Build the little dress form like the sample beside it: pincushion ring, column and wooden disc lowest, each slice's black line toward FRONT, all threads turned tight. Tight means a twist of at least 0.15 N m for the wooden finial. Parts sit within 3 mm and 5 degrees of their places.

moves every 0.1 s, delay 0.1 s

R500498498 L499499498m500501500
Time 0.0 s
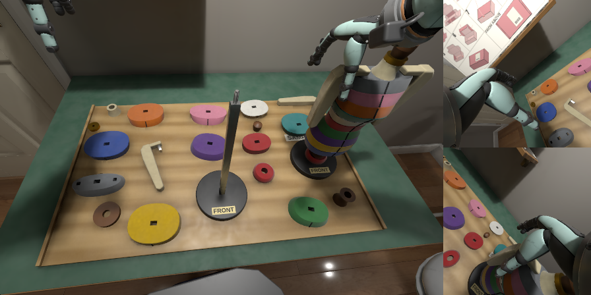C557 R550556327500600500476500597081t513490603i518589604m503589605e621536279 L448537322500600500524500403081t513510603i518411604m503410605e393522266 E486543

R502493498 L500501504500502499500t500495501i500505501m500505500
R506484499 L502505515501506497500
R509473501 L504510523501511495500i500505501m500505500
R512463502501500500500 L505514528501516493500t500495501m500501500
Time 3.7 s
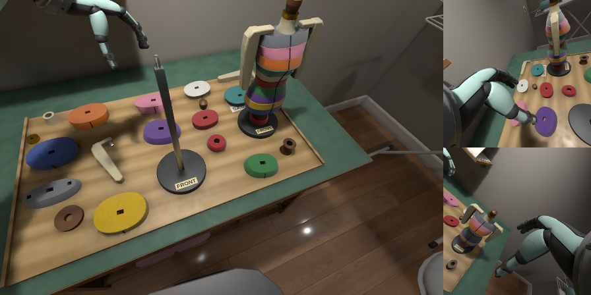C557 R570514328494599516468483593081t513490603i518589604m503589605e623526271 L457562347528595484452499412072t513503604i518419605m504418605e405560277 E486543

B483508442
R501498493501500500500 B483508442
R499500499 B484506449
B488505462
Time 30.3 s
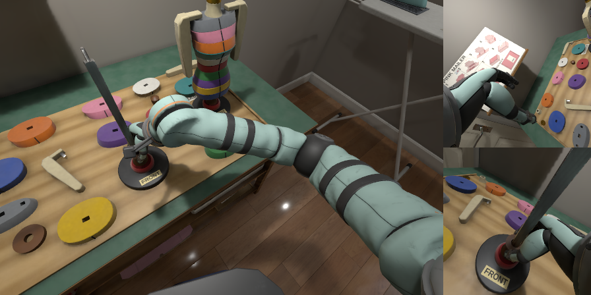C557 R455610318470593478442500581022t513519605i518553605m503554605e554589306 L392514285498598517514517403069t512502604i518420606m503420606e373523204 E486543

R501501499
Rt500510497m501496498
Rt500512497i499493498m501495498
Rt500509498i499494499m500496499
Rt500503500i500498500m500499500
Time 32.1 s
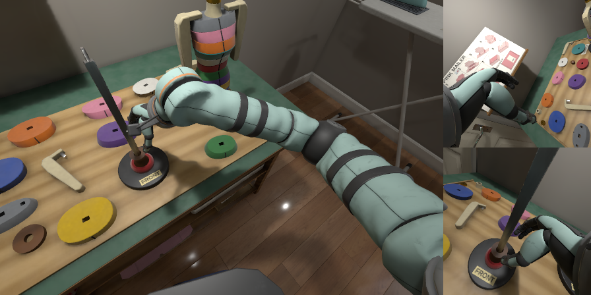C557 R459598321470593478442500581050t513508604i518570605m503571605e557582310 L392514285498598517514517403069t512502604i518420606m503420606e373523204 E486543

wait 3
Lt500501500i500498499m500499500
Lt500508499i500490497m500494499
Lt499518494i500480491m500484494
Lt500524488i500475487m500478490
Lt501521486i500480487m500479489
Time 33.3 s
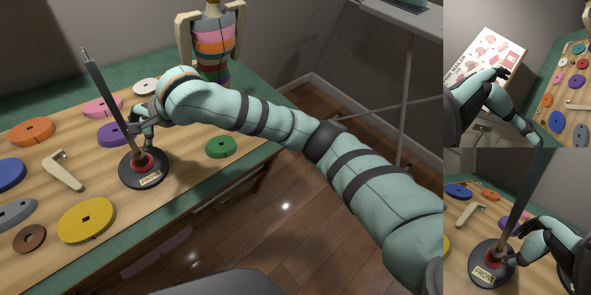C557 R459597321470593478442500581050t513508604i518571605m503571605e557582310 L392514285498598517514517403081t512530591i518390590m503392593e373523204 E486543

R506494500 L507500497t500495505i500505505m501507506
R515487502 L518501495t500490509i500511509m501512509
R524480503501501499500 L529508496t500489508i500512509m500512509
R531475504 L539518500t500492505i500513509m500512508
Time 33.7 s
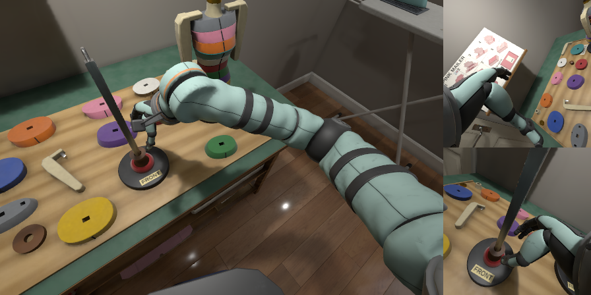C557 R462595321470593478442500581050t513508604i518571605m503571605e560581310 L395514284498598517515518403081t513526594i518395594m504396596e374522203 E486543

R537470505502501499500 L537530504499504497500i500513507m500512506
R542466506503502498500 L528544508499510494500t500497502i500513506m500513504
R545465506503503497500 L516554509499515492500t500496502i500514503m500512501
R546465505504503497500e537473498 L506558506498517490500t500494503m500511500
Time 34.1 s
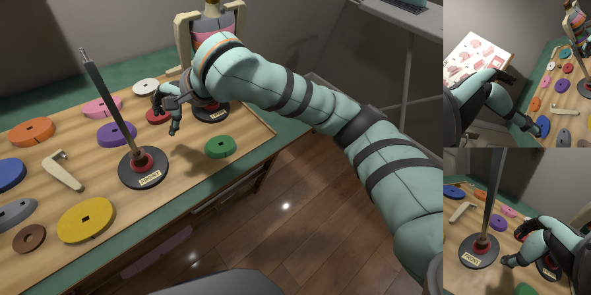C556 R477583324471594482444498583050t513508604i518571605m503571605e572572313 L409528286502599517509516402081t513518600i518411604m504411605e371527206 E486543

R546464504504504497500e537473494 L500559501497517490500t500492503i500506500m500506500
R548464503504504497500e538470490 L496559496496516492500t500489503i500505500m500506500
R549463502505504496500e537469487 L494558491496516492500t500489502
R549464502505504496500 L493557487496516492500t500491501
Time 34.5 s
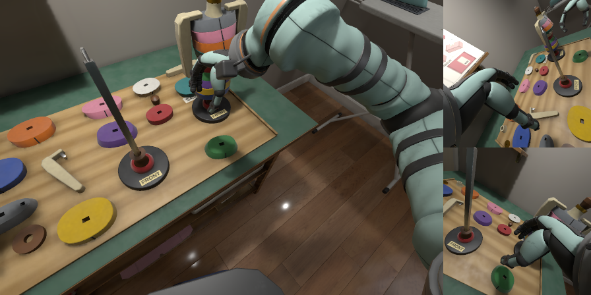C557 R498568326474596490449495586050t513508604i518571605m503571605e590559309 L411555287520598510486513402075t513509603i518421605m504422605e368561212 E486543

R548465502505505496500 L491556484496515493500t500493500
R548465502505505495500 L491556482495514494500t500497500i500502500
R547464501505505495500 L491554481495513495500t500494501i500505501m500502501e521536481
R547463501505506495500 L492552481495513495500t500498500i501500500m500500501e521530484
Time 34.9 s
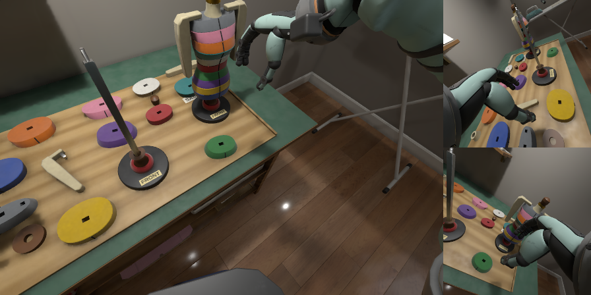C557 R519553328479598500455491589050t513508604i518571605m503571605e605546300 L407580280532595498465511407062t513499604i518424605m504424605e376587204 E486543

R547463501505506495500e524478471 L493548483495511496500i500499500e518523487
R547463500504505496500e522480469 L495540486496509497500m500499500e514516491
R547464499504505496500e520480468 L498531491497506498500i500499500e511512495
R547463499504505496500e517480467 L499522496498503500500e509510499
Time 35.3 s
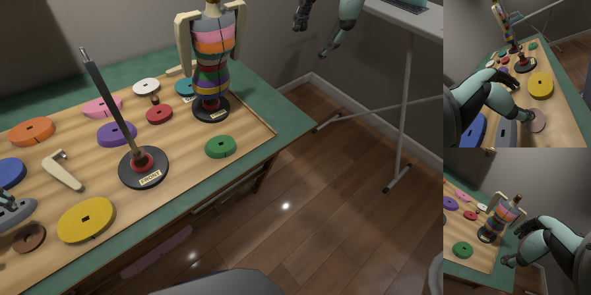C557 R539538328486599508461487591050t513508604i518571605m503571605e617535287 L404602273538592487450508414060t513497604i518425605m504424606e385599197 E486543

R546464499504504496500e513482469 L500513498
R544466499503504496500e510486473 L500504499
R538470499502503497500e506491481
R531477500502502498500e503497491 L500499500500500500500
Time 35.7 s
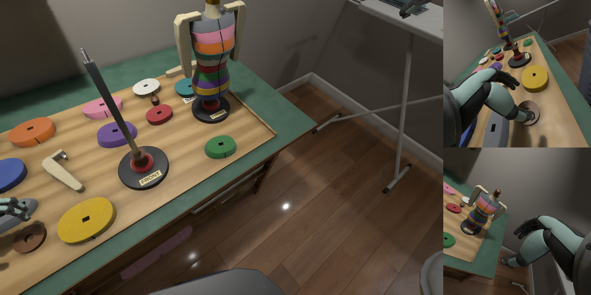C556 R558523328492599514466484593050t513508604i518571605m503571605e623528273 L404609272538591484448507415060t513497604i518425606m504424606e388602196 E486543

R525482500e502500496
R521485499501502499500e501499497
R514490498e500500499
R507495499
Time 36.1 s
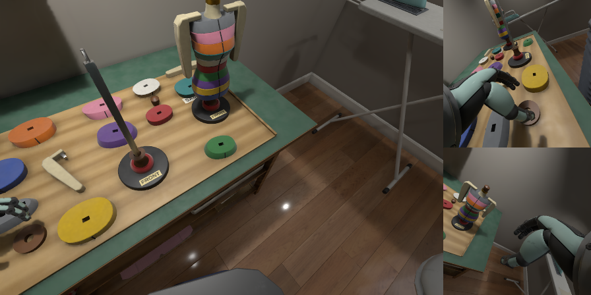C556 R570514329493598516468483593050t513508604i518571605m503571605e624527270 L404609272538591484448507415060t513497604i518425606m504424606e388602197 E486543

R502498499500500499500 L500498499
hold
hold
hold
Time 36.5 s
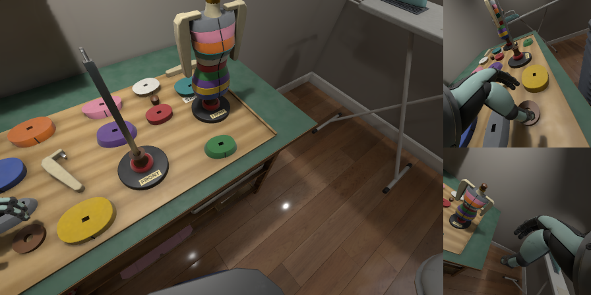C557 R572513329495599516468483593050t513508604i518571605m503571605e624526270 L404609272538591484448507415060t513497604i518425606m504424606e388602196 E486543

hold
R500499498
L499498500
hold
L500499499
hold
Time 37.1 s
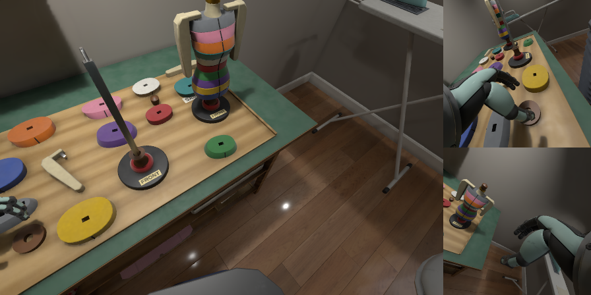C556 R572513328495599516469483593050t513508604i518571605m503571605e624526270 L403609272538591484448507415060t513497604i518425606m504424606e387601197 E486543

Li500497500m500493500
Li500492499
Lm500492500
Li500493498m500495499
Li500493498
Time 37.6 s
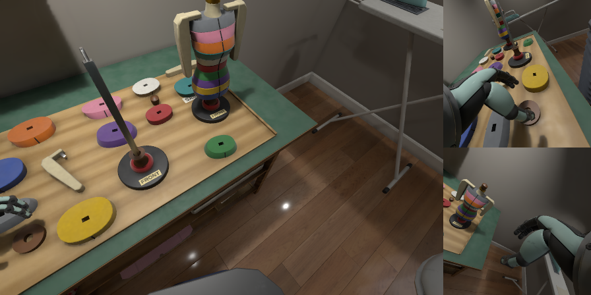C556 R572513328495599516469483593050t513508604i518571605m503571605e624526270 L403609272538591484448507415067t513497604i518418605m504417606e388602196 E486543

Li501493498m500498500
Li501494498
Li500495498
Li500497499
